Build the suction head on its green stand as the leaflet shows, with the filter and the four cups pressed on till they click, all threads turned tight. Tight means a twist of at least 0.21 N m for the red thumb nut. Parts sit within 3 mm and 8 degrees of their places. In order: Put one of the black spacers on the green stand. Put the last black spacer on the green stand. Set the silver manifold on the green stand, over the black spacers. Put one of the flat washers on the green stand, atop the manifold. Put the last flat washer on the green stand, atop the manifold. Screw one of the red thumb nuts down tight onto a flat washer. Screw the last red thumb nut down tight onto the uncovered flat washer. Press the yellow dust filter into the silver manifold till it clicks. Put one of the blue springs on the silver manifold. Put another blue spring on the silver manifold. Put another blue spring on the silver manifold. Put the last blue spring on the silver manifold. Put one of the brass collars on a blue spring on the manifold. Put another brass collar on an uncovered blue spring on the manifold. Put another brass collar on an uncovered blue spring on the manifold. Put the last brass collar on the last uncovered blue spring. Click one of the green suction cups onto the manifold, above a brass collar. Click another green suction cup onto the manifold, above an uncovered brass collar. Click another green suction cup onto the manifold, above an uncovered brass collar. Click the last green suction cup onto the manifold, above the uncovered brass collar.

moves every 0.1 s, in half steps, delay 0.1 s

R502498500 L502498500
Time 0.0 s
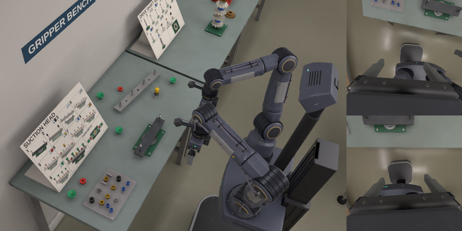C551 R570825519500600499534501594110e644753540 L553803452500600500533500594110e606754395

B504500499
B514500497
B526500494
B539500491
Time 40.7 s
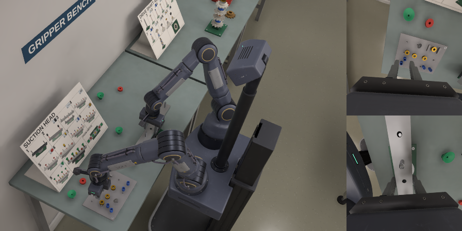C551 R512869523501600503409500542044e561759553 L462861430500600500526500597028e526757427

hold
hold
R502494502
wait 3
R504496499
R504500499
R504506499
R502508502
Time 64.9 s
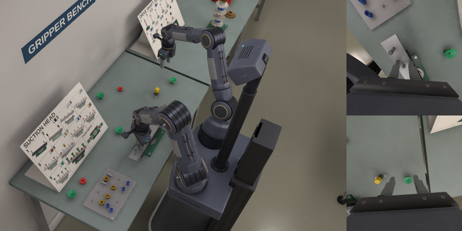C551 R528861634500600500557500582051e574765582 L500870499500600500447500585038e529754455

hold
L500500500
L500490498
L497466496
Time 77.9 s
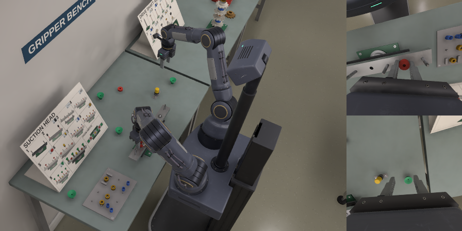C551 R527861634500600500557500582051e574765582 L501868500500600500432500427028e513761439

hold
L502498498
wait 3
L502498500500500500510
L502498500500500500509
hold
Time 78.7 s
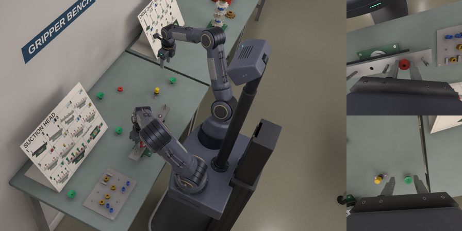C551 R527861634500600500557500582051e574765582 L501868500500600500432500427029e513761439

L502500498
L502500498500484500500
L502498498500442500500
L500496498500406500500
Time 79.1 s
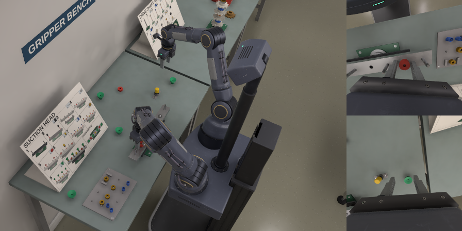C551 R527861634500600500557500582051e574765582 L501868500500600500441500420037e513761439

L500498498500394500500
L502498498500394500500
L502498498500392500500
L502500498500394500500
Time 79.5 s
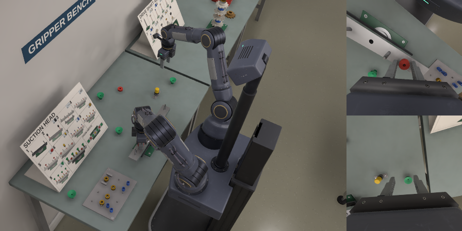C551 R527861634500600500557500582051e574765582 L501868500500600500517500401037e516759441

L502500500498394500500
L502498500498394500500
L502498498500394500500
L502500498500392500500
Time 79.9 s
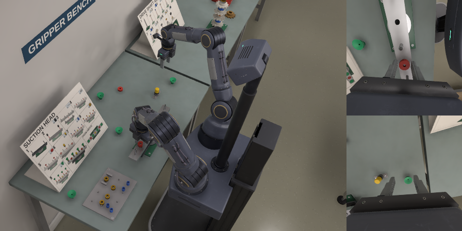C551 R527861634500600500557500582051e574765582 L501868500500600500583500444037e519757444

L502500498500390500500
L500498498500392500500
L502498498500394500500
L502498498500392500500
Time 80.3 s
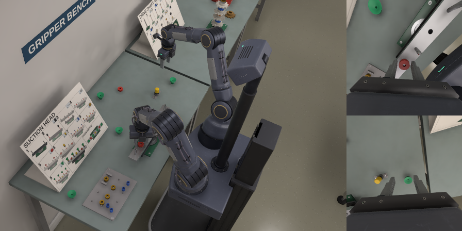C551 R527861634500600500557500582051e574765582 L501868500500600500594500533037e523756447

L502500498500392500500
L502500498500392500500
L502498500500392500500
L502498500500394500500
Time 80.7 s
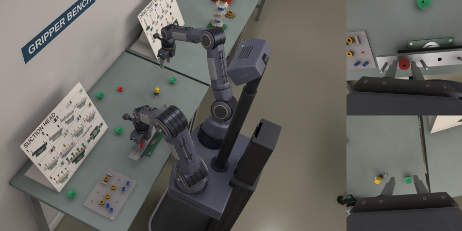C551 R527861634500600500557500582051e574765582 L501868500500600500548500588037e526755449

L500500498500394500500
L502500498500392500500
L502498498500392500500
L502498498500392500500
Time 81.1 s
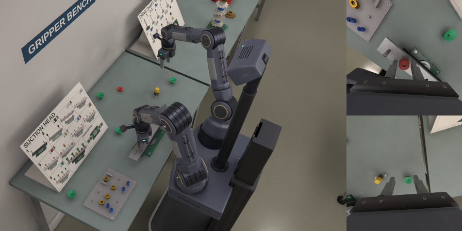C551 R528861634500600500557500582051e574765582 L501868500500600500460500591037e530753454

L500500498500392500500
L502500498500390500500
L502498498500394500500
L502498498500394500500
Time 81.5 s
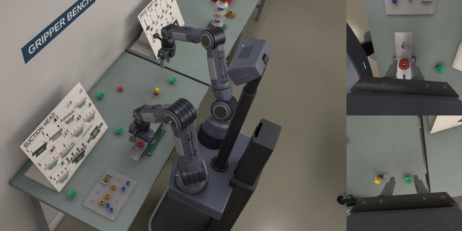C551 R527861634500600500557500582051e574765582 L501868500501600500409500541037e534752457

L502500498500394502500
L502500498498410500500
L502498500500452500500
hold
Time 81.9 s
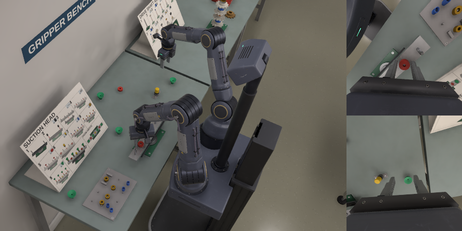C551 R528861634500600500557500582051e574765582 L501868500500600500404500471037e539752462

hold
L499500496500500500482
hold
hold
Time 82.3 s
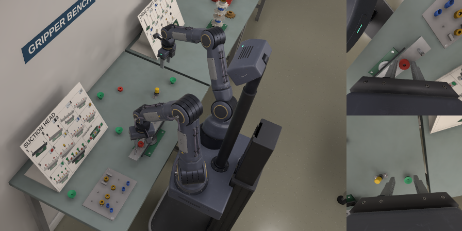C551 R528861634500600500557500582051e574765582 L501868500500600500404500471037e539752462

hold
hold
hold
L502498498500504500500
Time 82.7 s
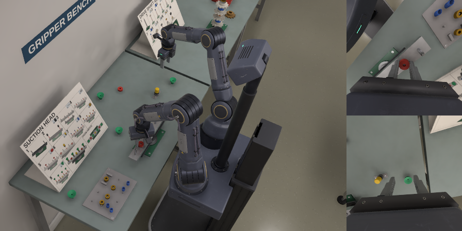C551 R528861634500600500557500582051e574765582 L501868500500600500404500471027e539752462

L502498498500538500500
L502498498500580500490
L502498498500602500500
L502498498500606500500
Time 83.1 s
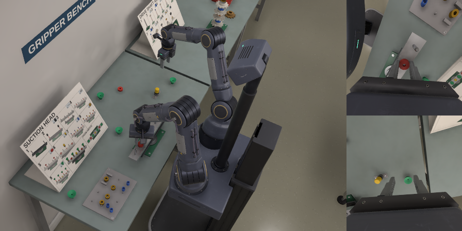C551 R527861634500600500557500582051e574765582 L501868500500600500402500521027e536752459

L502498498500606500500
L502498498500608500500
L502498498500608500500
L500498498500606500500
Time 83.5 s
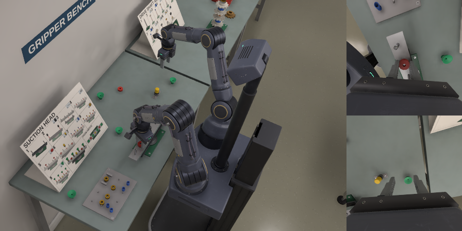C551 R527861634500600500557500582051e574765582 L501868500500600500450500586027e531753454

L500498498500606500500
L500498498502608500500
L500498498502608500500
L500498500500608500500
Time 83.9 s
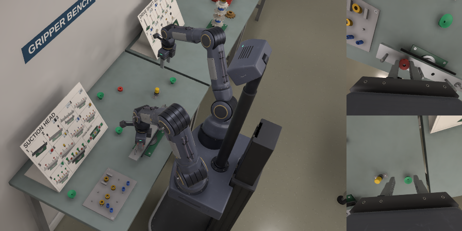C551 R528861634500600500557500582051e574765582 L501868500500600500517500598027e528754452

L500498500500608500500
L500498500502608500500
L500498500502608500500
L500498500502608500500
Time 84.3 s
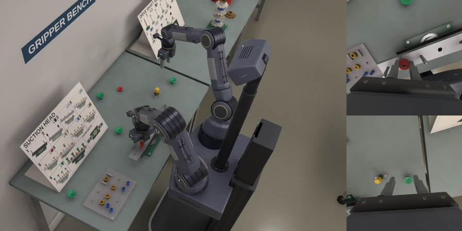C551 R528861634500600500557500582051e574765582 L501868500500600500589500545027e523755448

L502498500502610500500
L502498500502606500500
L502498500502606500500
L502498500500610500500
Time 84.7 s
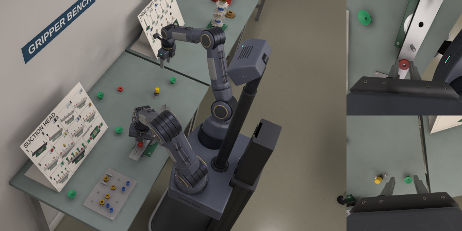C551 R527861634500600500557500582051e574765582 L501868500500600500594500465027e520757445

L502498500500608500500
L502498500502606500500
L502498500500608500500
L502498500500608500500
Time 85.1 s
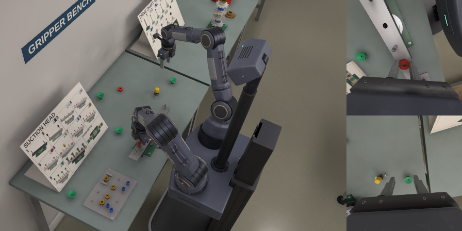C551 R527861634500600500557500582051e574765582 L501868500500600500547500412027e518758443

L502498500500606498500
L502496500500608498500
L502496500500610500500
L502496498500606500500e488508492
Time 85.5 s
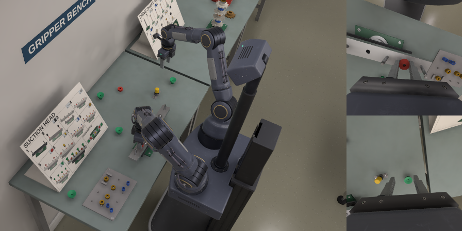C551 R527861634500600500557500582051e574765582 L501868500500600500458500409027e513761440

L502496498500570500500
L502496498500528500500
hold
hold
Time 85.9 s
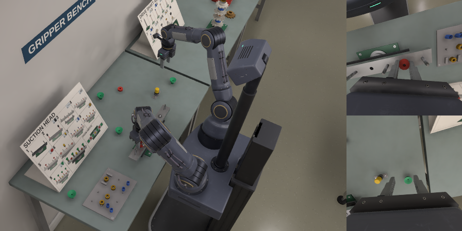C551 R527861634500600500557500582051e574765582 L501868500500600500432500427027e512761439

hold
hold
L502494498
hold
hold
L502494498500500500510
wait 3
L502498498500484500500
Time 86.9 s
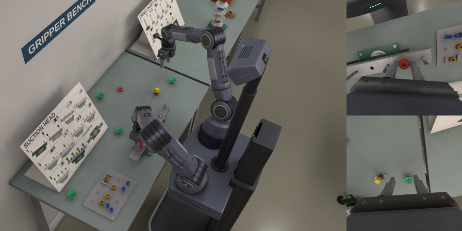C551 R528861634500600500557500582051e574765582 L501867500500600500432500427037e513761439

L502500498500442500500
L502500498500406500500
L502500498500394500500
L502498500500392500500
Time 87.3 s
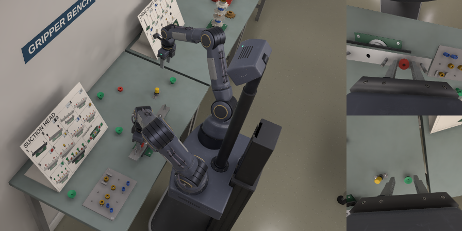C551 R527861634500600500557500582051e574765582 L501868500500600500485500401037e515760440

L502498500500392500500
L502498498500392500500
L500500498500394500500
L502500498500392500500
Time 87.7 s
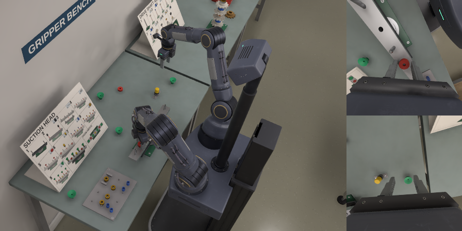C551 R527861634500600500557500582051e574765582 L501868500500600500555500416037e518758442

L502498498500394500500
L502498498500394500500
L502498498500392500500
L502498498500394500500
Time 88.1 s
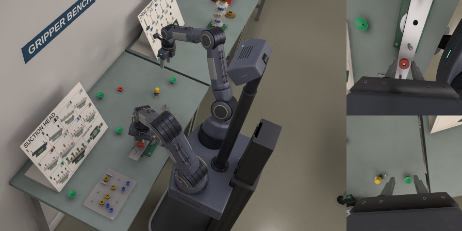C551 R528861634500600500557500582051e574765582 L501868500500600500598500482037e521757445

L502500500500392500500
L500500500500392500500
L500498498500390500500
L502498498500394500500
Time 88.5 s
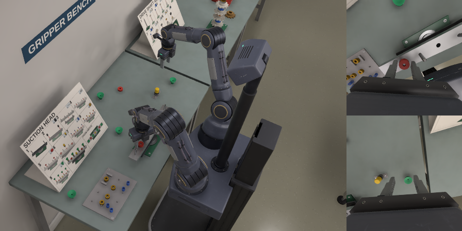C551 R528861634500600500557500582051e574765582 L501868500500600500580500560037e524755448

L502500498500392500500
L502500498500394500500
L502498498500392500500
L502498498500392500500
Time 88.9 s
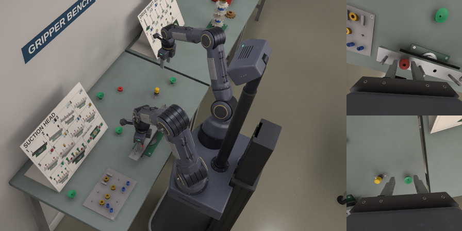C551 R527861634500600500557500582051e574765582 L501868500500600500510500599037e527754450

L502500498500392500500
L502500498500390500500
L502500498500392500500
L502498500500392500500
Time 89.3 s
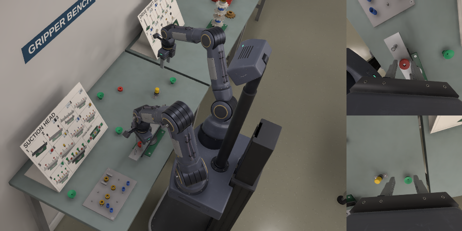C551 R528861634500600500557500582051e574765582 L501868500500600500434500575037e531753454

L502498500500392500500
L500498498500394500500e528496530
L500500498500392500500
L502500498500408502500
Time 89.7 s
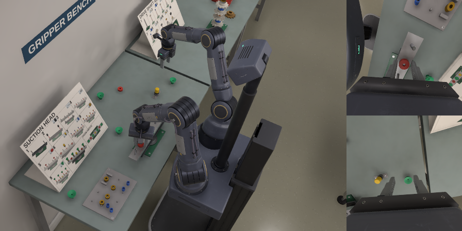C551 R527861634500600500557500582051e574765582 L501867500501600500400501503037e536752459

L502500498500450502500
L502498498
hold
hold
